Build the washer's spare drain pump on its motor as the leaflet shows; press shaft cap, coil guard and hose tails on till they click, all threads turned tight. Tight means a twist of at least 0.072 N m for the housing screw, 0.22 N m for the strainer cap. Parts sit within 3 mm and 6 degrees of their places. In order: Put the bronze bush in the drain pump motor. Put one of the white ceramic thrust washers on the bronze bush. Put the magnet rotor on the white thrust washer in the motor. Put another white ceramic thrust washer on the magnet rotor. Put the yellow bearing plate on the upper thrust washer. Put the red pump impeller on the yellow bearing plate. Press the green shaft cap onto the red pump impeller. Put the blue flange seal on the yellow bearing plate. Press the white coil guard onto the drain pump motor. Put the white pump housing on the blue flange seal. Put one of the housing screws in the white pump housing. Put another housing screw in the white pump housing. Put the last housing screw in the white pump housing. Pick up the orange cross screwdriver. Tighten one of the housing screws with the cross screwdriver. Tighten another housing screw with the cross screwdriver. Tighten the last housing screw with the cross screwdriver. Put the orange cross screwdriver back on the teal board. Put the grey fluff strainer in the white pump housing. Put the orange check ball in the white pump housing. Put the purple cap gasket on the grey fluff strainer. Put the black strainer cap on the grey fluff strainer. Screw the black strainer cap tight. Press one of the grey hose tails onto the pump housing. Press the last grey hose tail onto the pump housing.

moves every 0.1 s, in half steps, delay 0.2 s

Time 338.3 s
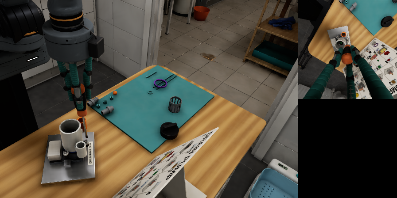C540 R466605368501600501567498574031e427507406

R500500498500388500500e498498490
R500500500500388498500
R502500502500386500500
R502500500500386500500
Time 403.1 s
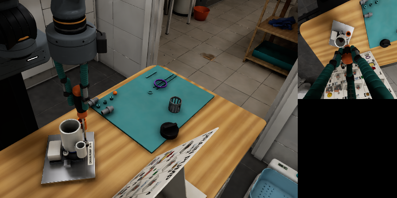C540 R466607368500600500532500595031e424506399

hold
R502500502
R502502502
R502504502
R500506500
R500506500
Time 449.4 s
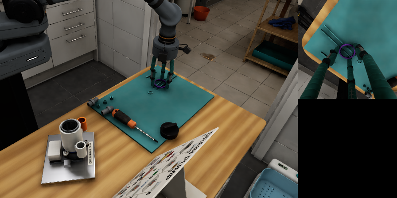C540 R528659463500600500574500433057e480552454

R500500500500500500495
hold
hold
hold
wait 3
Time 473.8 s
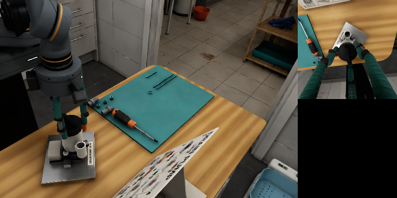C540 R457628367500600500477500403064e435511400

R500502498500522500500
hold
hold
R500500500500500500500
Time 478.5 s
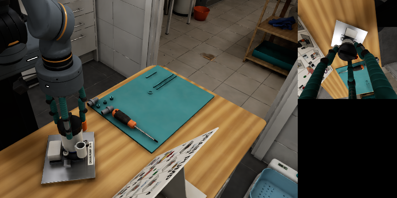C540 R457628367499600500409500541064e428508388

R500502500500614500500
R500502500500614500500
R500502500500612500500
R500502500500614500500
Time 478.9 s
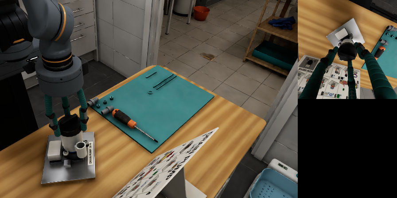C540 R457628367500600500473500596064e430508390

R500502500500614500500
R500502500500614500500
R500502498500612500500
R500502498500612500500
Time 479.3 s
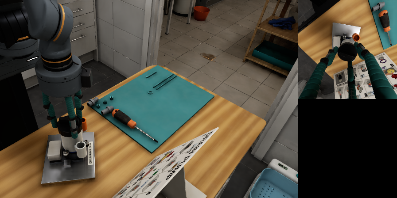C540 R457628367500600500557500582064e432509393

R500502498500614500500
R500502498500614500500
R500502498500614500500
R500502498500614500500
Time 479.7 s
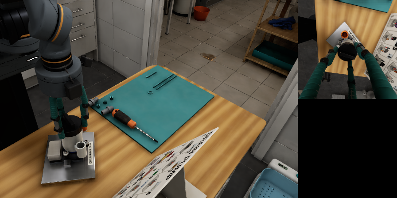C540 R457629367500600500600500510064e433509395

R500502498500614500500
R500502498500614500500
R500502498500614500500
R500502498500612500500
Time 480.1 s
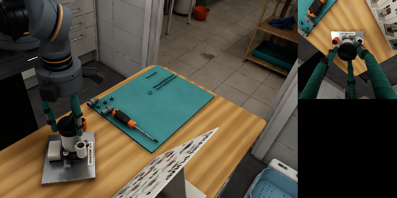C540 R457629367500600500571500430064e434510397

R500502498500614500500
R500502498500614500500
R500502498500610500500
R500502498500574500500
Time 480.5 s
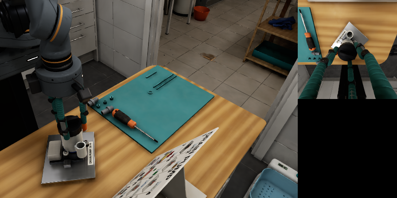C540 R457629367500600500492500400064e435511399

R500502498500528500500
hold
hold
R500500500500500500500
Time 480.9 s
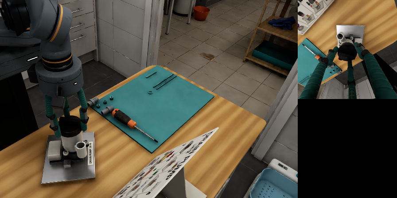C540 R457629367500600500441500419064e435512400

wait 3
R500500498500500500510
R500500498500500500509
hold
hold
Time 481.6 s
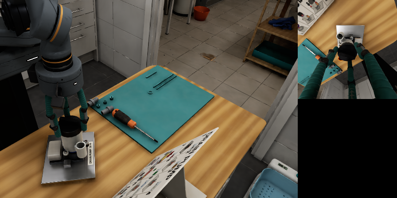C540 R457629367500600500440500420064e435512400

R500500502500488500500
R500500502500450500500
R500500500500412500500
R502500500500398500500
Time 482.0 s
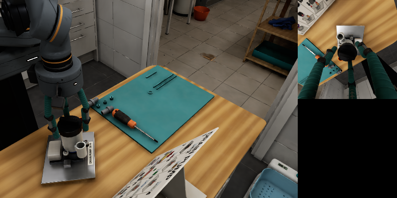C540 R457629366500600500443500418074e435512400

R500500500500396500500
R500500500500394500500
R500500500500394500500
R500500500500396500500
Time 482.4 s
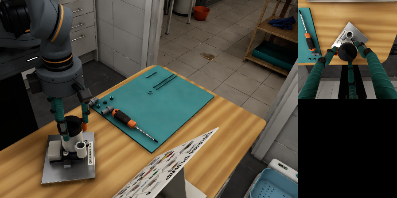C540 R457629367500600500512500401073e435511399

R500500500502396500500
R500500500502396500500
R500500500500396500500
R500500500500396500500
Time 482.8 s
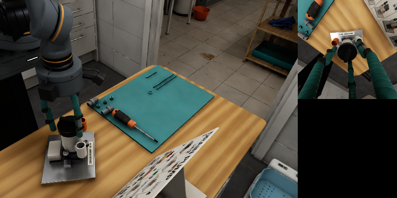C540 R457629367500600500580500440073e434510397

R500500500500398500500
R500500500500396500500
R500500500502396500500
R500500500502396500500
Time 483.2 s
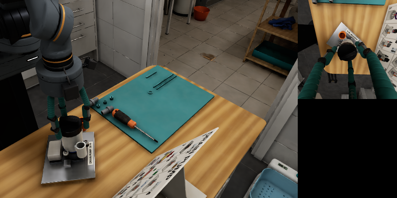C540 R457629367500600499599500516073e433509395

R500500500500396500500
R500500500500396500500
R500500500502396500500
R500500498502396500500
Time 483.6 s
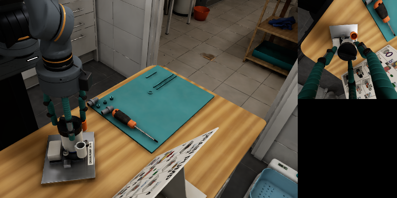C540 R457629367500600499557501582073e432509393

R500500498500408500484
R500500498500446500500
hold
hold
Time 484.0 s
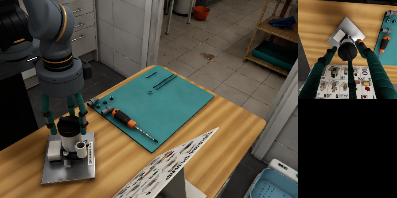C540 R458629366500600500484500599072e430508390

hold
hold
R502502498500510498492
R500502498500550498500
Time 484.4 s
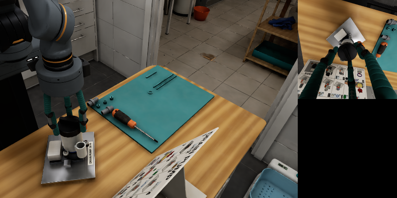C540 R457629367499600500476500597064e430508389

R500502498500588498500
R500502500500602498500
R500502500500606498500
R500502500500606498500
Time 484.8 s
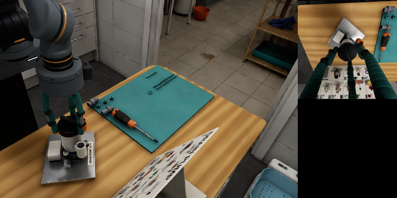C540 R457629367499600500510500600064e430508390

R500502500500606498500
R500502500500606500500
R500502500500606500500
R500502500500606500500
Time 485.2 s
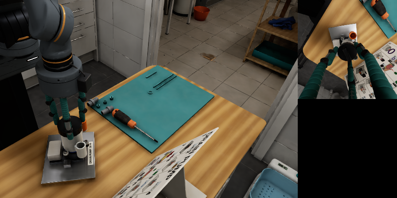C540 R457629367500600500578500563064e432509393

R500502500500606500500
R500502500500604500500
R500502500500604500500
R500502500500602500500
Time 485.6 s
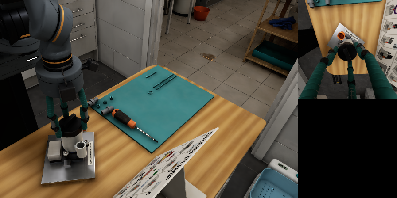C540 R457629367500600500599500487064e433509395

R500502500500602500500
R500502500500604500500
R500502500500598500500
R500502500500570500500
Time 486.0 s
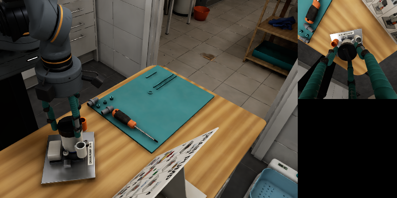C540 R457629367500600500560500420064e434510397

R500502500500544500500
R500502500500534500500
R502502500500532500500
R502502500500532500500
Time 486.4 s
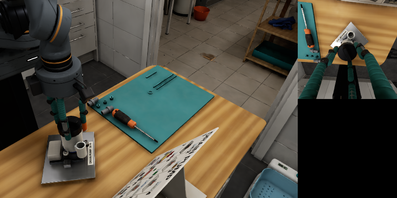C540 R457629367500600500508500400064e435511398

R502502500500530500500
R502502500500518500500
hold
hold
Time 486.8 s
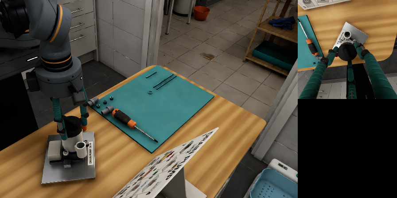C540 R457629367500600500484500401064e435511398

R500500500500500500500
hold
hold
hold
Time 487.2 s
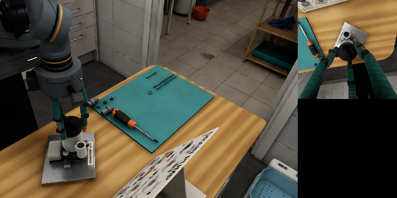C540 R457629367500600500482500402064e435511399

R500500500500500500511
hold
hold
hold
hold
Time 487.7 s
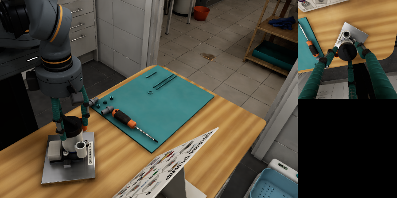C540 R457629367500600500482500402072e435511399

hold
R502484500500502500500
R502466500
R500448500
R500440500
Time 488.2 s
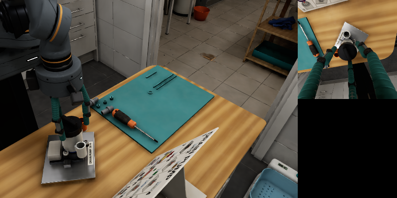C540 R457628367500600500482500402075e434510399

R500452500
R500468500
R500484500
hold
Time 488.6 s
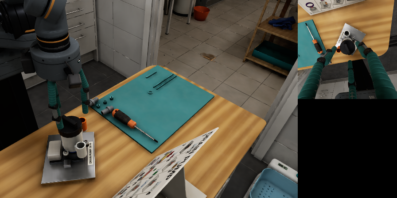C540 R457616367500600500481500402075e429508406

hold
B500499500
B500490500
B500476500
B501465500
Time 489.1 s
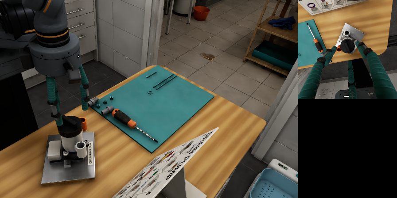C540 R457614367500600500482500402075e428507406

B501465500
B500476500
hold
hold
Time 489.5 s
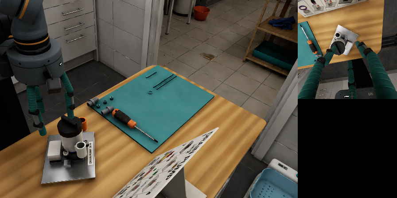C540 R449614356500600500481500402075e420507397

hold
hold
hold
hold
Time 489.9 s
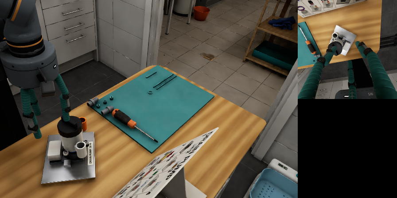C540 R448614356500600500482500402075e419508395

hold
hold
hold
R506500518500504500463
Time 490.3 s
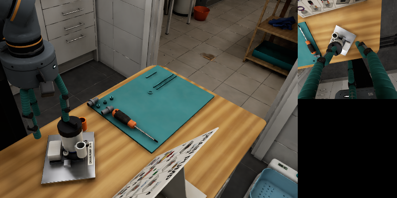C540 R448614356500600500482500402075e419507395

R514498540500510500500
R522494566500516500500
R529494588500522500500
R535498602500524500500
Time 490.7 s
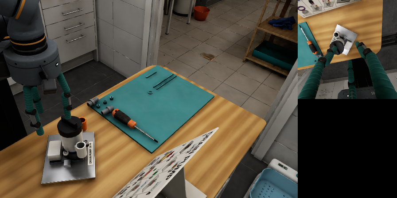C540 R449614359500600500478500402069e419507398

R537508610502526500500
R537528608502528500500
R537548600504528498500
R535568588508528492500
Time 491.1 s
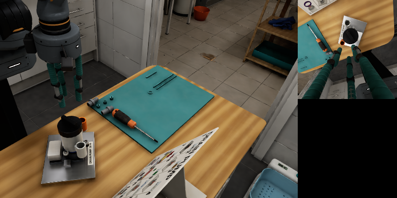C540 R457614381500600500461500408038e418507411

R532582574514528486500e544524512
R526584556516526484500
R520584542514524486500
R518580526514522488500
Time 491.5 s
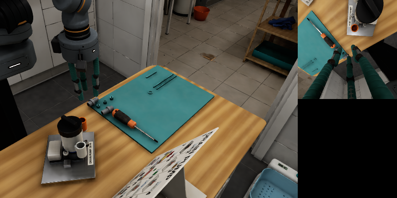C540 R464628401505600505442507419038e427510416

R516576516512520490500
R512564510508516490500
R506542506506510494500
R504522500502506496500
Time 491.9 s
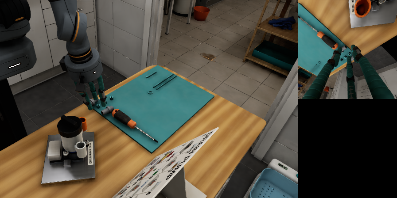C540 R469646409514598514430520431038e438520411

R504512496
hold
hold
hold
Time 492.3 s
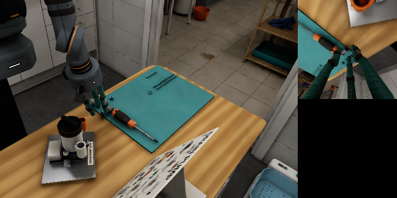C540 R470653410518597516427524435038e439526410

R500500500
hold
hold
hold
R506508506494500508500
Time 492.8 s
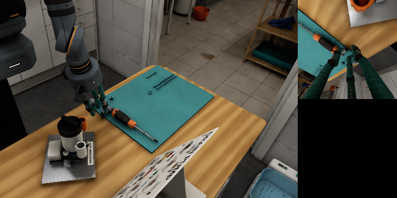C540 R470653410518597516428524435038e439526410

R510516512488498514500
R512524510490498512500
R506528506
R502522502500498500500
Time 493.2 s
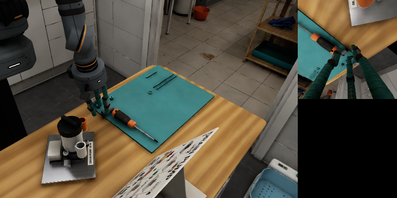C540 R471655411511599510427515433038e444526412

R500512502500498498478
R502506500
R502502500500502500500
hold
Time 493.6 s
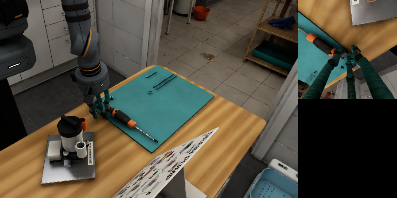C540 R472660412511599510427514433035e448530413

hold
hold
hold
hold
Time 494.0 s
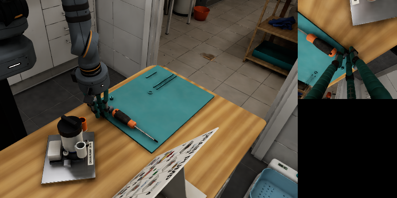C540 R472660412511599510427514433021e448530413

R500480500500500500505
R500460500
R500454500502492498500
R502460500504482496500
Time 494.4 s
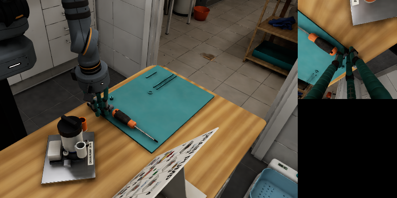C540 R472657412511599509427514434021e448529413

R510464498508462488500
R522468498512440480500
R536472496512426472500
R546480492510420464500
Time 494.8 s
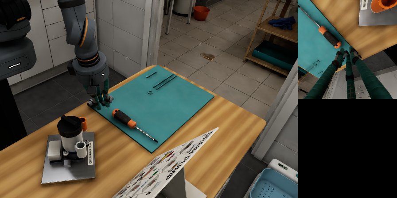C540 R473648412515598516444522420021e443522412

R552486490508418458500
R554488490506418452500
R554490488504420448500
R554494488502422442500
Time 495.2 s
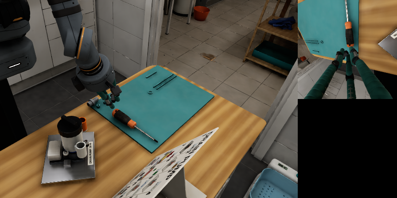C540 R483644410525590535508534406021e441525404

R554496490500426438500
R554496488496430434500
R554496488494434430500
R554496490494438428500e516570456
